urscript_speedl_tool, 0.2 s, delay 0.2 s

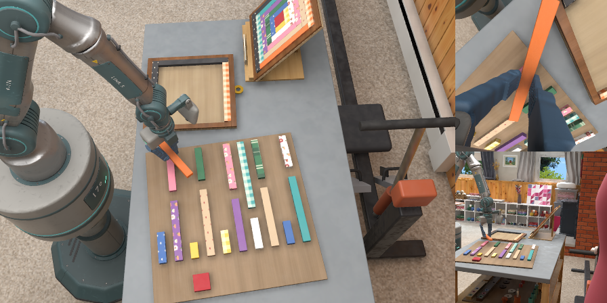R -204 1101 616, 6 100 3, 76 -6 65, 20. Base. Camera 1163, -3 88 48, 100 4 0

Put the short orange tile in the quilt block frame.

speedl(in_tool([0.069, 0.223, 0.015, 0.01, 0.08, -1.19]), a=5)
rq_move(220)
set_base([0.000, 0.000, 0.00])
